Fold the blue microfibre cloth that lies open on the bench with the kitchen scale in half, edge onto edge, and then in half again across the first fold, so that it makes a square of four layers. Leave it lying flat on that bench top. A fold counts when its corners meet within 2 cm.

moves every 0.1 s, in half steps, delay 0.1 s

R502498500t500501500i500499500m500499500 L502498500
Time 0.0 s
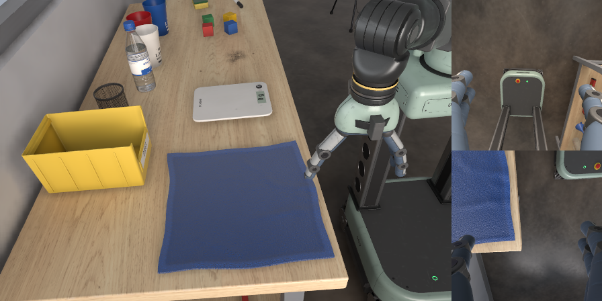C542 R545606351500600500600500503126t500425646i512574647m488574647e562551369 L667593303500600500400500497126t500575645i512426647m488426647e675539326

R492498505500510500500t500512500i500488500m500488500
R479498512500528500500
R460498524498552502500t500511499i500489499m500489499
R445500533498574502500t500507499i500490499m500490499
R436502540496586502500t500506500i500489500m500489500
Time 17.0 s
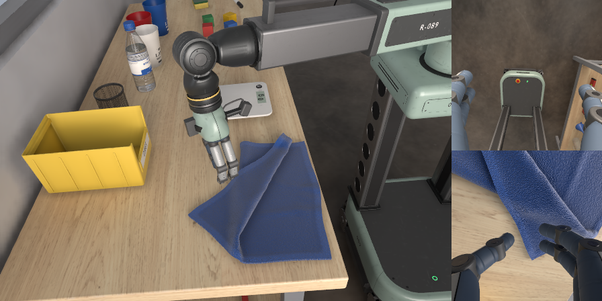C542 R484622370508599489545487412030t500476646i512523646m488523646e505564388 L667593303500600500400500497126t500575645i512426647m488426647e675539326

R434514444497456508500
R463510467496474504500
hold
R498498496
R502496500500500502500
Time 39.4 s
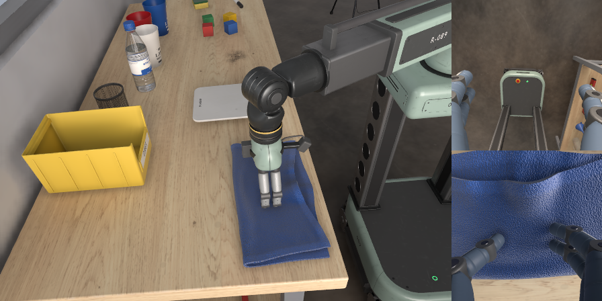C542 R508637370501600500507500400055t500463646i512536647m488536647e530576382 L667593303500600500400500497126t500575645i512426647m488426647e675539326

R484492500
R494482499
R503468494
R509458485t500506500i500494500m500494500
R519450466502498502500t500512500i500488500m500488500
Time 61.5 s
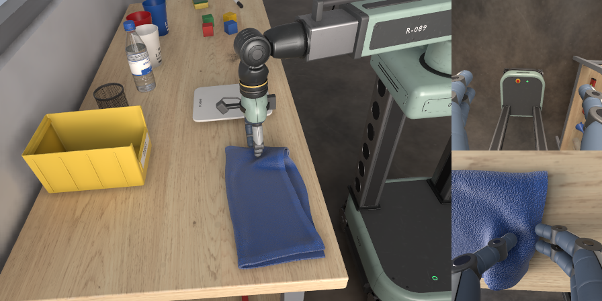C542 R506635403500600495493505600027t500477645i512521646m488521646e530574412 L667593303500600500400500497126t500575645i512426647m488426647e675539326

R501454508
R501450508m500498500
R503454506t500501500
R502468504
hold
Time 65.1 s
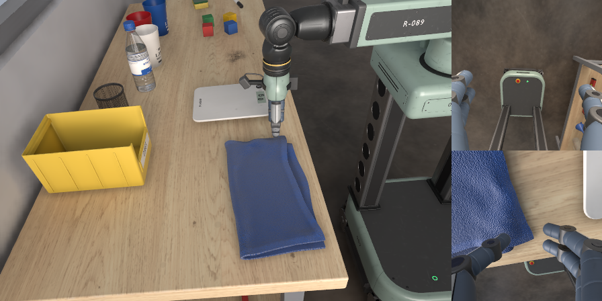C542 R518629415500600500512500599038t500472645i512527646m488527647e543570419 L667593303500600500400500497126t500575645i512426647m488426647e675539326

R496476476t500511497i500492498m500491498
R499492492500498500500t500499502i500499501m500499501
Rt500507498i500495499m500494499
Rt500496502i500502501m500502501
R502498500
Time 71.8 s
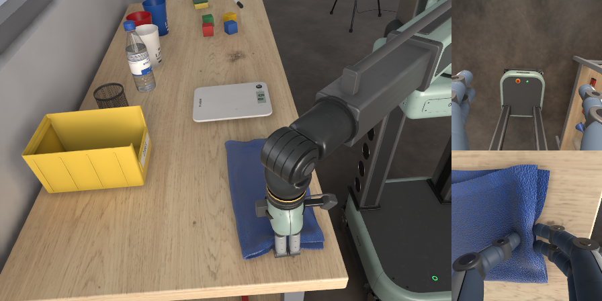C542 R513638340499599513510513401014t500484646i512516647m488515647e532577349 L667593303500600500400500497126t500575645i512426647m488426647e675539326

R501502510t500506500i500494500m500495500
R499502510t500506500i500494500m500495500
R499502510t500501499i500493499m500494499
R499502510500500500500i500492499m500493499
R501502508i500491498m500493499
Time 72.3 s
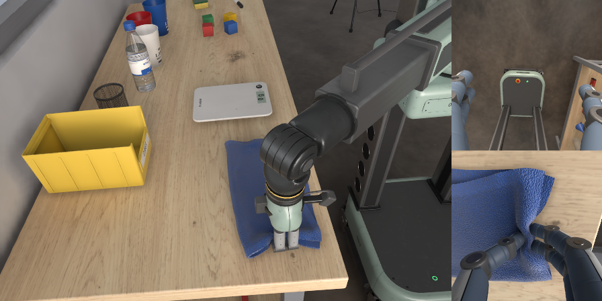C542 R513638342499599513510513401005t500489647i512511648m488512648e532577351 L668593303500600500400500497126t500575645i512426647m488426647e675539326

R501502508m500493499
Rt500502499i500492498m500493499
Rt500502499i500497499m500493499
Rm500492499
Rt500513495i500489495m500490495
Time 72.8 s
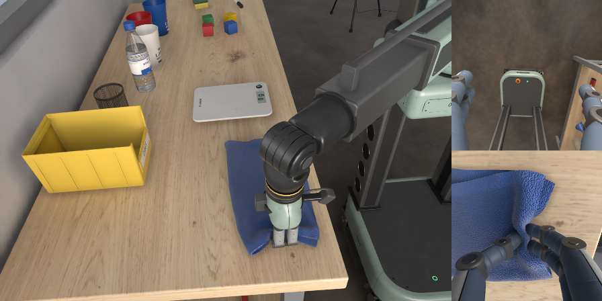C542 R513638343499599513510513401005t500484646i512507648m488507648e532577352 L668593303500600500400500497126t500575645i512426647m488426647e675539326

Rt500524488i500480490m500482490
Rt500533481i500474485m500476485
hold
Rt500531482
hold
R500498500
R502490500
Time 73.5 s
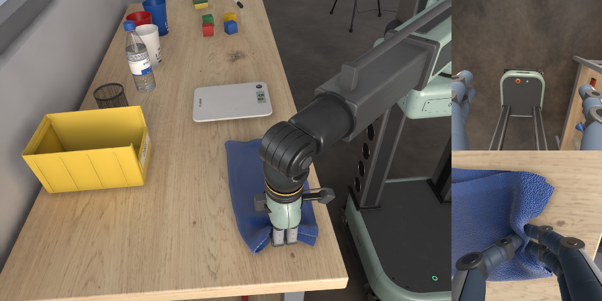C542 R513638343499599513510513401000t500486645i512504647m488504647e532577352 L667593303500600500400500497126t500575645i512426647m488426647e675539326

R502482500
R502468498
R502456496
R501446492
R501446488
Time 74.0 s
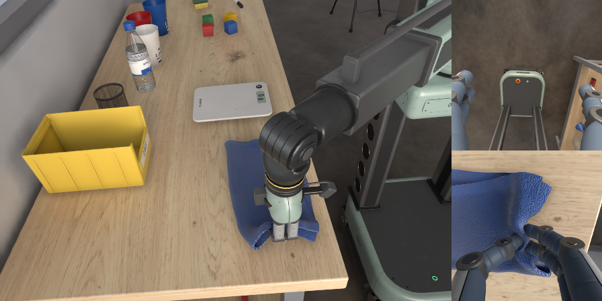C542 R513633343499599513510513401000t500487645i512504647m488504647e532574352 L667593303500600500400500497126t500575645i512426647m488426647e675539326

R500448482
R502454474
R503460466
R502468458
R502478460
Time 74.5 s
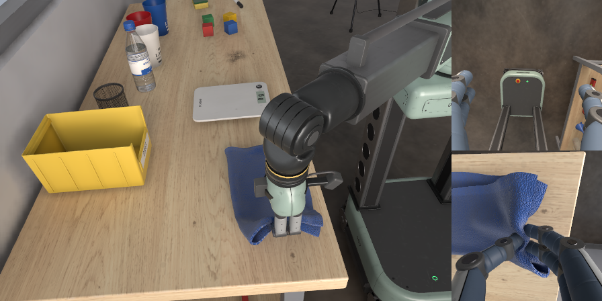C542 R513623338499599513510513401000t500487645i512504647m488504647e532565347 L667593303500600500400500497126t500575645i512426647m488426647e675539326

R503486466
R502492478
hold
hold
hold
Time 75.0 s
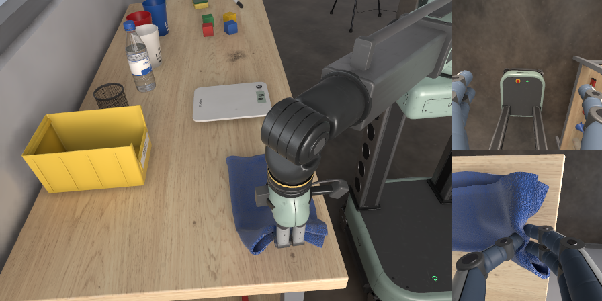C542 R513621332499599513510513401000t500487645i512504647m488504647e532563341 L667593303500600500400500497126t500575645i512426647m488426647e675539326

R502486502
R502472504
R501456512
R502448518
R502452524
R502462522
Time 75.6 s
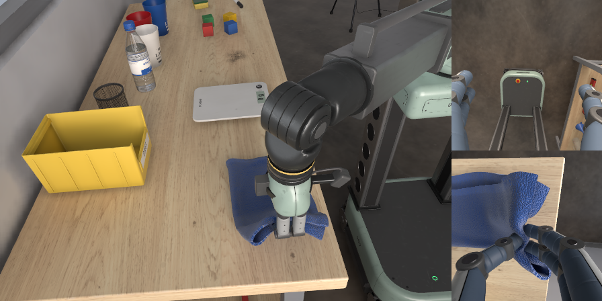C542 R513615333499599513510513401000t500487645i512504647m488504647e532558343 L667593303500600500400500497126t500575645i512426647m488426647e675539326

R502478516
hold
hold
hold
hold
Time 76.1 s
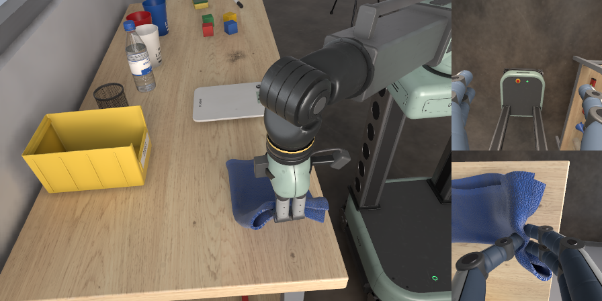C542 R513611336499599513510513401000t500487645i512504647m488504647e532554345 L667593303500600500400500497126t500575645i512426647m488426647e675539326

hold
R501496490498500500500
R502496476496500500500
R502498458492500501500
R503498447490500501500
R503498449492500499500
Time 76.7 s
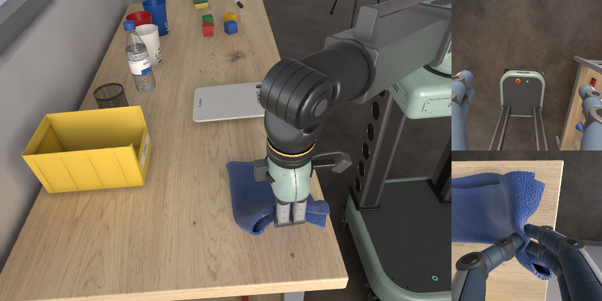C542 R513610333499599511510511401000t500487645i512504647m488504647e532554343 L667593303500600500400500497126t500575645i512426647m488426647e675539326

R504498457492500499500
R503498474
hold
hold
hold
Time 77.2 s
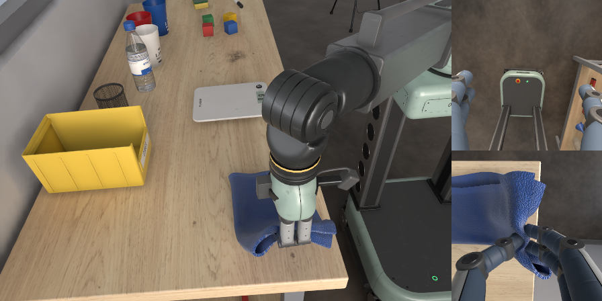C542 R513611325499600506510506401000t500487645i512504647m488504647e531554339 L667593303500600500400500497126t500575645i512426647m488426647e675539326

hold
hold
R500490516492500501500
R499484534484500500500
R498478558472498497500
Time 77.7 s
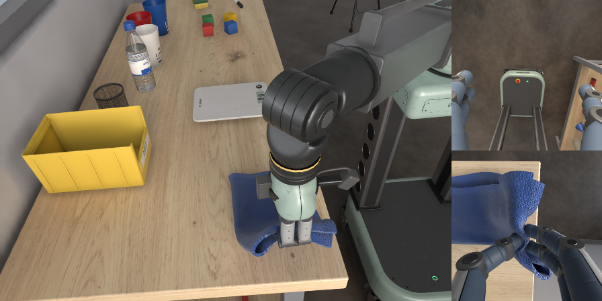C542 R513610325499600505510505401000t500487645i512504647m488504647e531553340 L667593303500600500400500497126t500575645i512426647m488426647e675539326

R497478575463498495500
R494482589457498496500
R495490595457500496500
R494504601457500496500t500529483
R494518605459500496500
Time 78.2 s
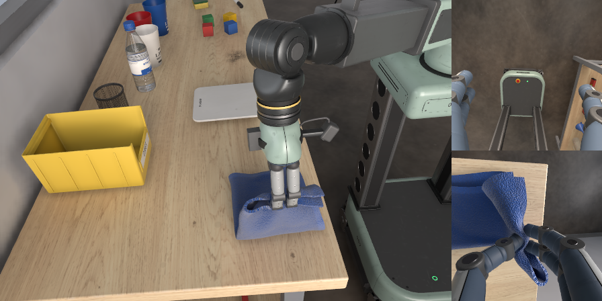C542 R512607340502598479510479403000t500488645i512504647m488505647e531552367 L667593303500600500400500497126t500575645i512426647m488426647e675539326

R494536603461498496500
R495548599468498497500
R495558591474500497500
R496560581480500498500
R497560571484500500500
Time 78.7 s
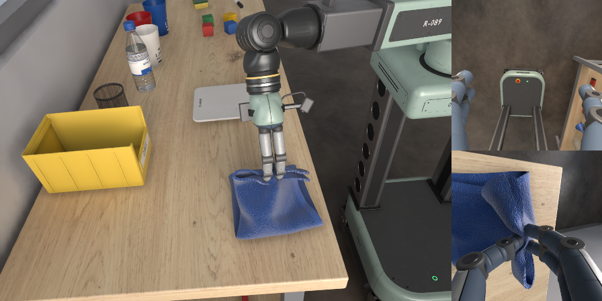C542 R511615361505589454510454412000t500488644i512504647m488505647e531564398 L667593303500600500400500497126t500575645i512426647m488426647e675539326

R498560562488500499500
R499556554490500499500t500528484
R499552548492500499500
R500542538494500501500
R499532530496500500500
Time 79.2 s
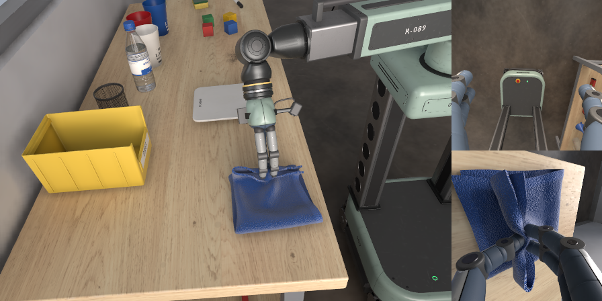C542 R510628374506583445509445417000t500489644i512505647m488505647e531577414 L667593303500600500400500497126t500575645i512426647m488426647e675539326

R502518516
hold
R502500502
hold
hold
R501488490
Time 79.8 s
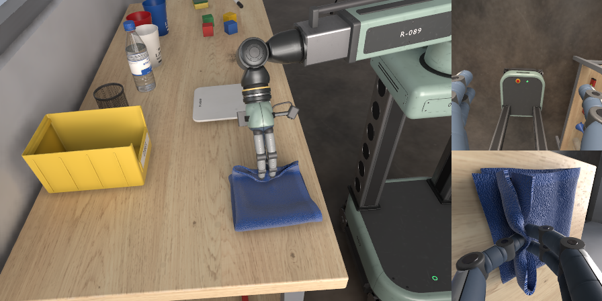C542 R509632378506582443509443418000t500489644i512505647m488505647e530581418 L667593303500600500400500497126t500575645i512426647m488426647e675539326

R504478480502500500500
R505464465504500502500
R506456457506500501500
R505448451506500501500
R505448449506500499500
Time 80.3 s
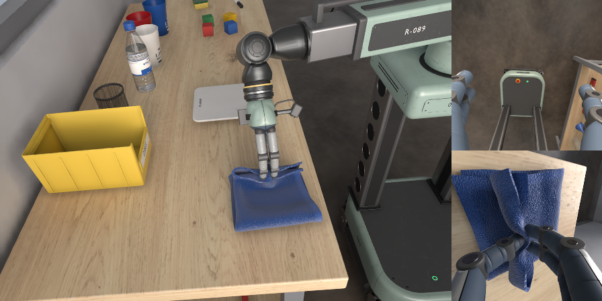C542 R510626373506584446510445417000t500489644i512505647m488505647e531576413 L667593303500600500400500497126t500575645i512426647m488426647e675539326

R505448447506500499500
R505450449506500499500
R506456455506500501500
R505466465504500502500
R503486486
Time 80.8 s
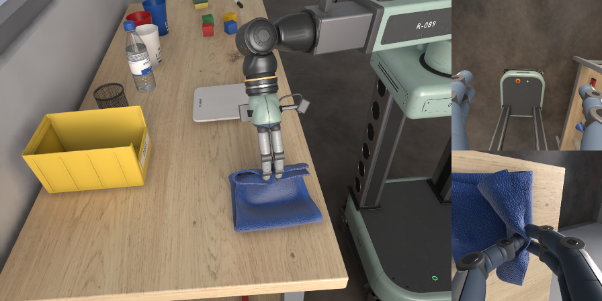C542 R511616362506586450510450414000t500489644i512505647m488505647e531567402 L667593303500600500400500497126t500575645i512426647m488426647e675539326

R501506508498500500500
R499526528494500499500
R498538540492500499500
R498544546492500499500
R500546546494500501500
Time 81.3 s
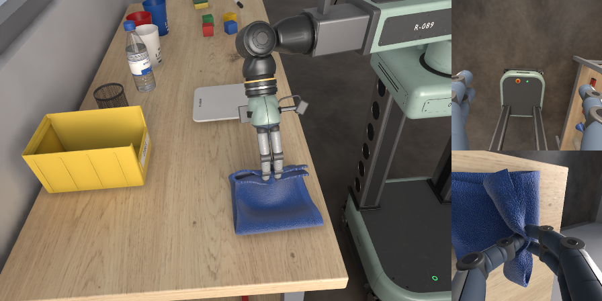C542 R510620366506585448510447415000t500489644i512505647m488505647e531569404 L667593303500600500400500497126t500575645i512426647m488426647e675539326

R500548544494500501500
R500548542494500501500
R499542536
R499532528496500500500
R500518516
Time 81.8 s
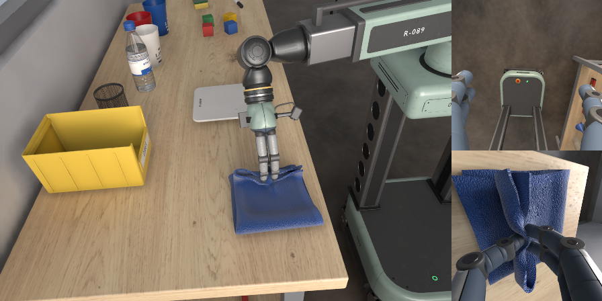C542 R510630375506583444510444418000t500489644i512505647m488505647e531578414 L667593303500600500400500497126t500575645i512426647m488426647e675539326

R501508508
hold
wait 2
R502496500i500476486m500477486
R502492500t500519490i500485491m500485491
R500492502502500498500t500503498i500502497m500502497
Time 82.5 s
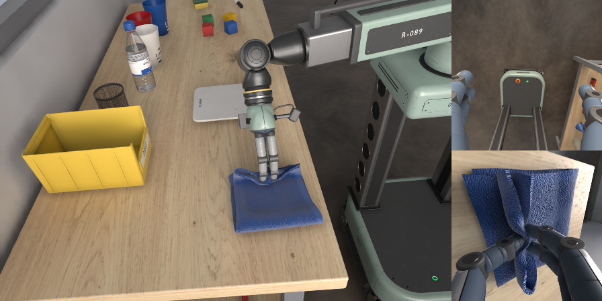C542 R510632376506582443510443418000t500489644i512505647m488505647e531581416 L667593303500600500400500497126t500575645i512426647m488426647e675539326

R501492506t500491501i500515499m500514499
R500494518t500488502i500516500m500516500
R499494532t500487502i500515500m500515500
R496496545t500493501i500507500m500507500
R495496549t500498500i500502500m500502500
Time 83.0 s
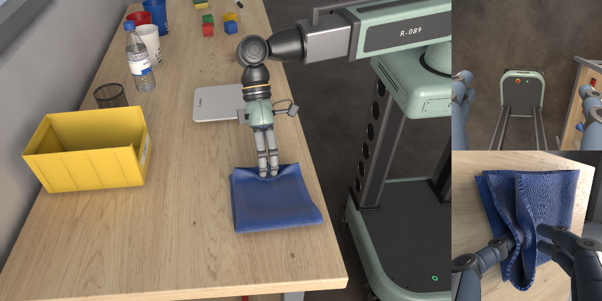C542 R510631380507583444509444418027t500477645i512521647m488522646e530580418 L667593303500600500400500497126t500575645i512426647m488426647e675539326

R496490547t500501500i500499500m500499500
R498482540
R499470528
R499458514
R502446496
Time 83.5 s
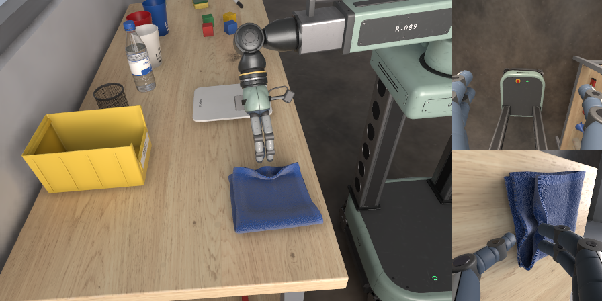C542 R509628389507582444509443418027t500477646i512522646m488522646e530578425 L667593303500600500400500497126t500575645i512426647m488426647e675539326

R502436482
R505422473
R505412471t500494500i500506500m500506500
R507410465t500482500i500518500m500518500
R506416459t500481500i500519500m500519500
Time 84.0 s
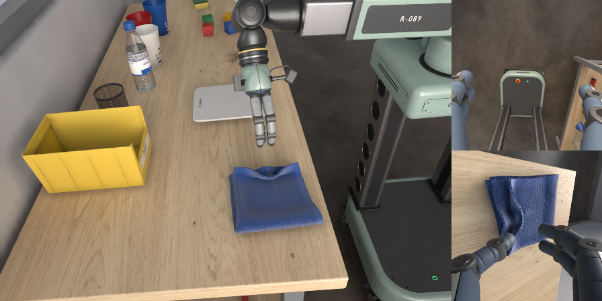C542 R509613385506583444509444418032t500475646i512524647m488524646e530567423 L667593303500600500400500497126t500575645i512426647m488426647e675539326

R506430455m500514500
R506446457
R505468471
R502484484
R502494496
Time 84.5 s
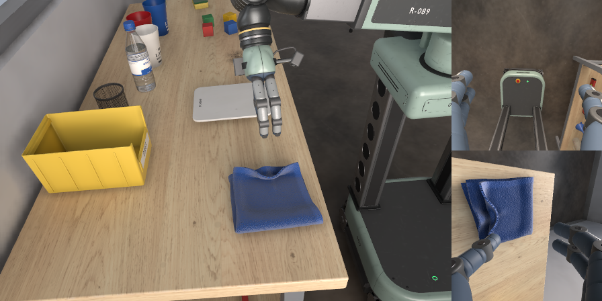C542 R510601377507583444509444418065t500458646i512541647m488540646e530555416 L667593303500600500400500497126t500575645i512426647m488426647e675539326

hold
hold
R503502490512500503500t500506500i500494500m500494500
R504510476529500505500t500512500i500488500m500488500
R506530459551500507500t500512500i500488500m500488500
R507554449563500508500t500512500i500488500m500488500
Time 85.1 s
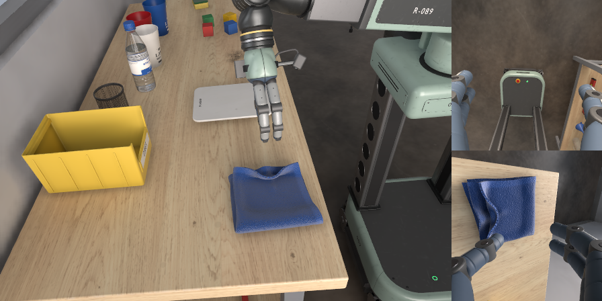C542 R510602374505588452510452413052t500465646i512534647m488534647e530554412 L667593303500600500400500497126t500575645i512426647m488426647e675539326

R507576447567500508500t500512500i500488500m500488500
R507590451563500508500t500512500i500488500m500488500
R507586463549500505500m500492500
R505572473535500505500t500508497i500494498m500494498
R503544488t500504500i500496500m500496500
